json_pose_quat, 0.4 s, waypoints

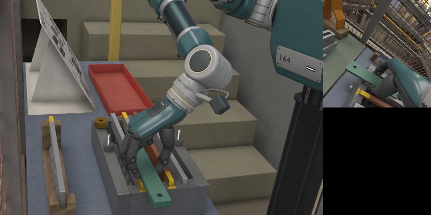R 564 49 105, 1 2 -100, 94 -33 0, 30, tips 14 24 125, 24 69 126, 6 70 125, -11 43 56, -22 42 51. Base. Camera 968 573 549, -57 -70 -43, -80 59 10
{"arm": {"position": [0.564, 0.049, 0.105], "rotation": [0.004, -0.816, -0.579, -0.009], "gripper": 0.030, "thumb": [0.014, 0.024, 0.125], "index": [0.024, 0.069, 0.126], "middle": [0.006, 0.070, 0.125], "ring": [-0.011, 0.043, 0.056], "little": [-0.022, 0.042, 0.051]}, "base": [0.000, 0.000, 0.000]}

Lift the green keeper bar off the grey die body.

{"arm": {"position": [0.563, 0.050, 0.120], "rotation": [0.005, -0.816, -0.579, -0.008], "gripper": 0.044, "thumb": [0.014, 0.017, 0.125], "index": [0.024, 0.075, 0.126], "middle": [0.007, 0.076, 0.125], "ring": [-0.011, 0.042, 0.059], "little": [-0.022, 0.041, 0.054]}}
